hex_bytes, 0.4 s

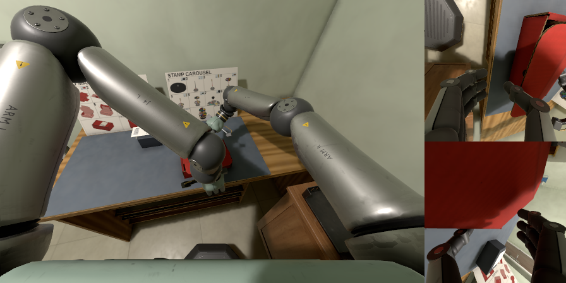R -55 514 450, -63 59 -50, -23 -76 -61, 79, tips 0 -50 145, 23 48 147, 0 47 147, -23 48 147. L 6 513 257, 9 94 33, -26 -30 92, 29, tips 0 24 145, 23 -23 146, 0 -22 146, -23 -23 147. Base. Head 0 48. Camera 612, 0 75 67, 100 0 0

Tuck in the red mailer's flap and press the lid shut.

8008008008008008005CE8007F480680080080080080080080080080082088285178F7FE82DC38800800800800800800800800800800800800800800800800800
